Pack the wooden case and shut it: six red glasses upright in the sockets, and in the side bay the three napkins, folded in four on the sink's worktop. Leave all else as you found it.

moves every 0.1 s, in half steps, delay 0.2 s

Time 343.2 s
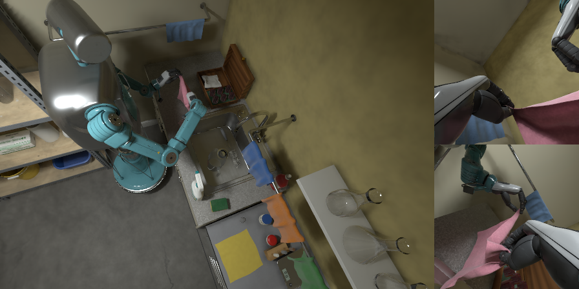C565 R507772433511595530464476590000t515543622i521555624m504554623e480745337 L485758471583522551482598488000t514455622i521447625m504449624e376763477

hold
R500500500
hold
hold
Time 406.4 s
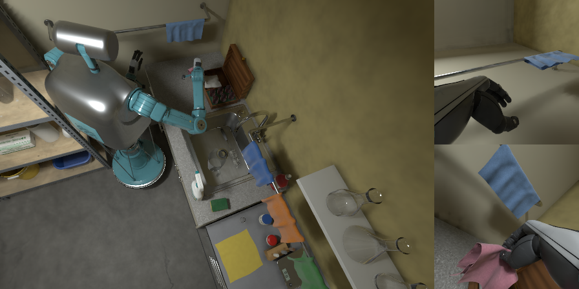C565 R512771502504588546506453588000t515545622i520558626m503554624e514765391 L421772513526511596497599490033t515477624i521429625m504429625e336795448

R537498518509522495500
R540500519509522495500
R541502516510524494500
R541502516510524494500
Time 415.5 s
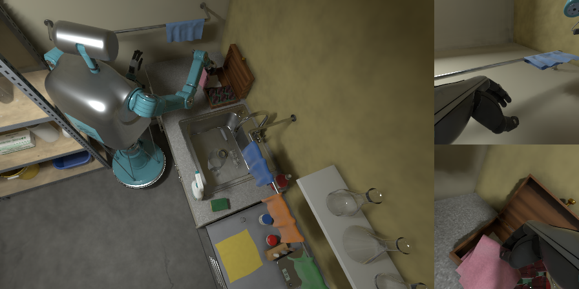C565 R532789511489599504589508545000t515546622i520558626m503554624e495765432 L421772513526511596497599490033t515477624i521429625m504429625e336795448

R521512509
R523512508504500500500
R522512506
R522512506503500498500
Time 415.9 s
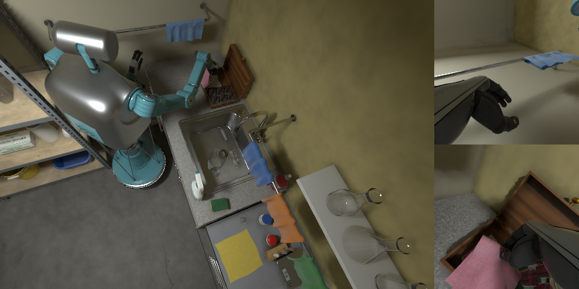C565 R537792513490599505589507545000t515546622i520558626m503554624e496763433 L421772513526511596497599490033t515477624i521429625m504429625e336795448

R521514509503500498500
R521514509503500498500
R520514507503500498500
R520514507503500498500
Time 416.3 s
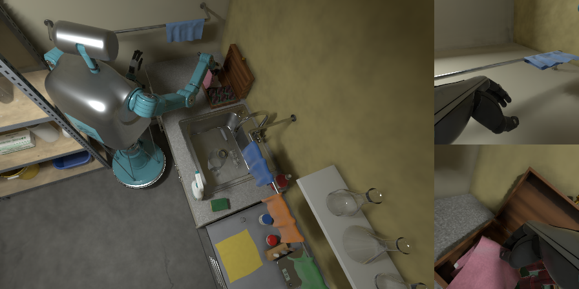C565 R542794514490599508589505545000t515546622i520558626m503554624e497762434 L421772513526511596497599490033t515477624i521429625m504429625e336795448

R520514507505500497500
R520516507
R522518506504500495500
R520516507504500495500
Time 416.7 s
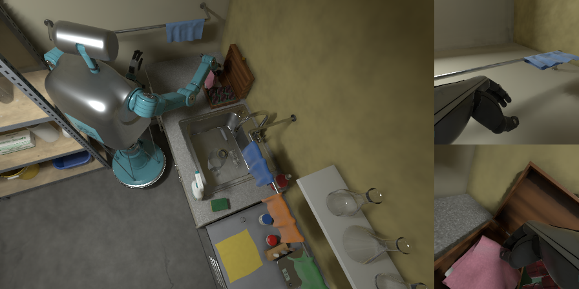C565 R546797516491599510589503546000t515546622i520558626m503554624e497761434 L421772513526511596497599490033t515477624i521429625m504429625e336795448

R517514506504502495500
R515512506
R512512505503500498500
R512510505505500497500
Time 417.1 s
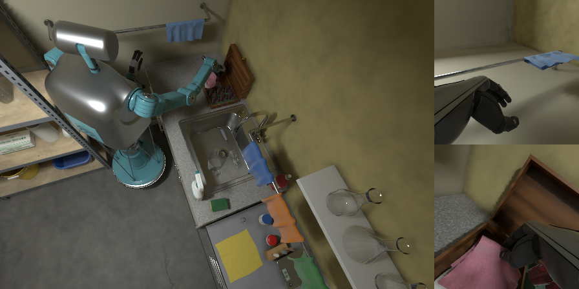C565 R550801518494599513589499545000t515546622i520558626m503554624e498759435 L421772513526511596497599490033t515477624i521429625m504429625e336795448

R511508503503500496500
R507506501501500497500
hold
R500502500
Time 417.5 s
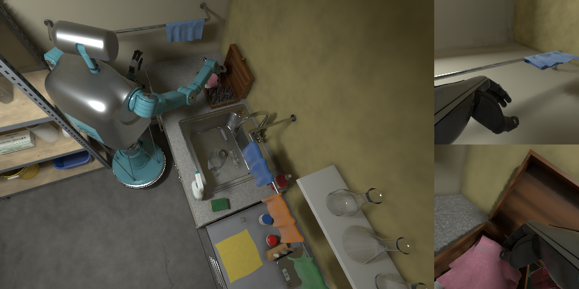C565 R553803519496599515589497545000t515546622i520558626m503554624e498758436 L421772513526511596497599490033t515477624i521429625m504429625e336795448

hold
hold
R501502502501500502500
R503504501
R505504502500500504500
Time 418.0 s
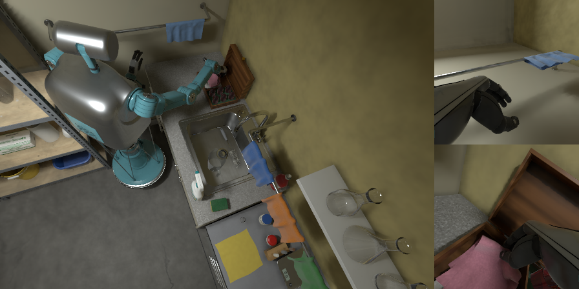C565 R553804519496599516589496545000t515546622i520558626m503554624e498758436 L421772513526511596497599490033t515477624i521429625m504429625e336795448

R506506503499500507500
R507506505500500509500
R509508504499500507500
R509508504499500507500
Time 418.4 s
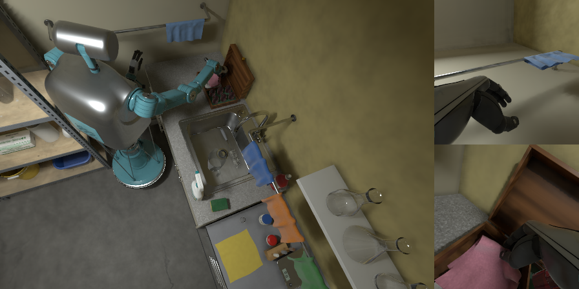C565 R554805519492598516589500545000t515546622i520558626m503554624e498756437 L421772513526511596497599490033t515477624i521429625m504429625e336795448

R506508503499500507500
R506506503501500506500
R505504502500500504500
R503502501500500504500
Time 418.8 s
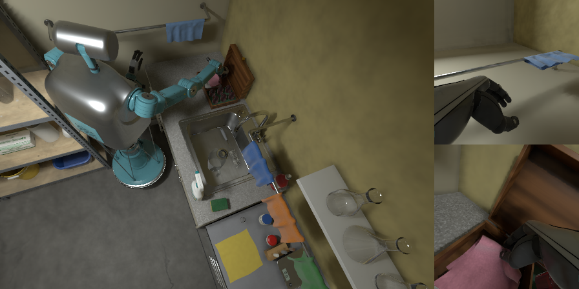C565 R556806520487598515589505545000t515546622i520558626m503554624e499748441 L421772513526511596497599490033t515477624i521429625m504429625e336795448

R500502500
hold
hold
hold
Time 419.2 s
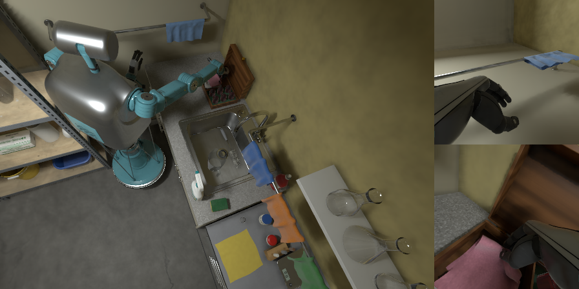C565 R556807520485598516589507545000t515546622i520558626m503554624e499741445 L421772513526511596497599490033t515477624i521429625m504429625e336795448

hold
Rt503520491
Rt502511495i500487494m501497498
Rt501495500i501498498m501505500e501508497
R499498498t500484503i501507500m501510501
R499498498t500482503i501508500m500511501
Rt499484503
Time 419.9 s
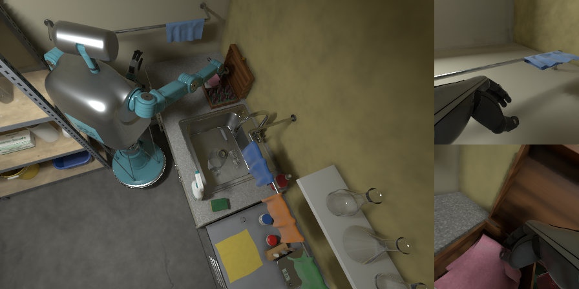C565 R556807520485598516589507545000t515544622i521558625m504556624e499741444 L421772513526511596497599490033t515477624i521429625m504429625e336795448

R497498499t500493500
Rt500498500i500501500m500501500
R499500498t500501500
R499500498i500499500
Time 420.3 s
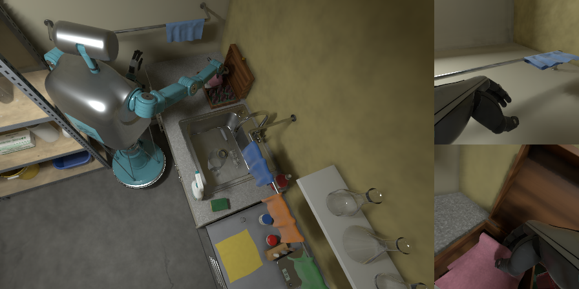C565 R555806520485598516589507545024t515527624i521566625m504566625e500746443 L421772513526511596497599490033t515477624i521429625m504429625e336795448

R500496500
R504490503
R506486503503500496500
R505482502503500494500
